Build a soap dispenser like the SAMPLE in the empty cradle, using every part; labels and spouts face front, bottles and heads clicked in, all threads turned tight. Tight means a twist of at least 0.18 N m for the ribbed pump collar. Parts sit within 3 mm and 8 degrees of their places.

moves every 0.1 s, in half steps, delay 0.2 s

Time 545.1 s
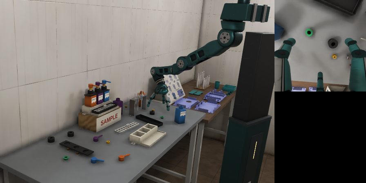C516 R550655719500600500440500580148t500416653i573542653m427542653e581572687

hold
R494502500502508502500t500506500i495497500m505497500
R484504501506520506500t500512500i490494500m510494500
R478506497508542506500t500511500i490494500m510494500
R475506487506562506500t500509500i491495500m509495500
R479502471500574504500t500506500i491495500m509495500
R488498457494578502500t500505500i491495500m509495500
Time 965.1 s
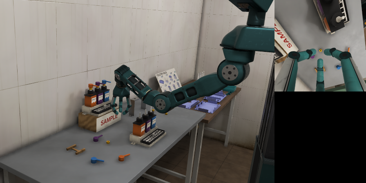C516 R484633606501600501511500401028t500477652i519511652m481511652e538597556

R454606468500458502500
R459598470500464502500
R473574481500476502500
R487548489500488502500
R496524498500496502500
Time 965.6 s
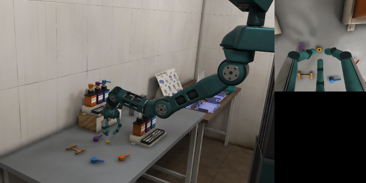C516 R471659597501600500548500412030t500477652i520512652m480512652e538601550

hold
hold
hold
R502500502500500500500
hold
R500506500
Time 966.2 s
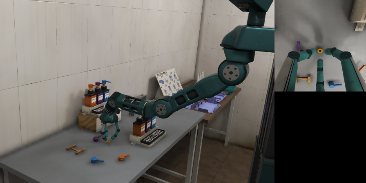C516 R470663597500600500551500414030t500477652i520512652m480512652e537600550

R500518500
R500526502
R498528502
R498522500
hold
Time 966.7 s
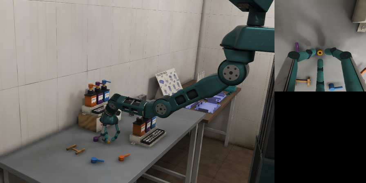C516 R471667597500600500551500414030t500477652i520512652m480512652e537600550

R502502500
hold
Rt500505500i496498500m503498500
hold
Rt500505500i496498500
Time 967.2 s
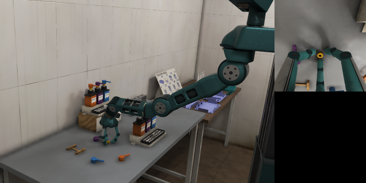C516 R471669597500600500551500414030t500477652i520512652m480512652e536599551

Rt500505500i496498500m504498500
Rt500505500i496498500
Rt500505500i496498500m503498500
Rt500505500i496498500m504498500
Rt500501500i498499500m501499500
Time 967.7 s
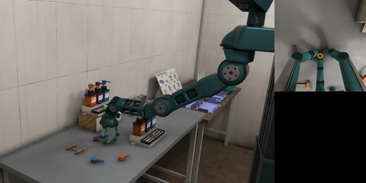C516 R471669597500600500551500414017t500485652i515509652m484509652e537599551

Rt500503498i496498498m504498498
hold
hold
hold
R506486502
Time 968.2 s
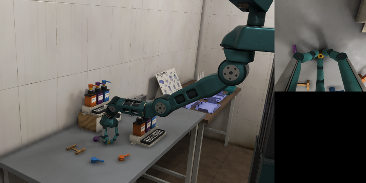C516 R471669597500600500551500414013t500487652i513507652m485508652e536599551

R514466509500502500500
R531442518500506500500
R549422526500508500500
R560410533500510500500
R566406535500512500500
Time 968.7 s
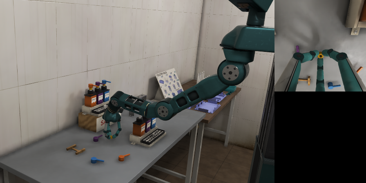C516 R475660600500600500548501413013t500487652i513507652m485508652e540603551

R568406537498512498500
R568408537498512498500
R570408539500514498500
R574416540500516498500
R582432546498518498500
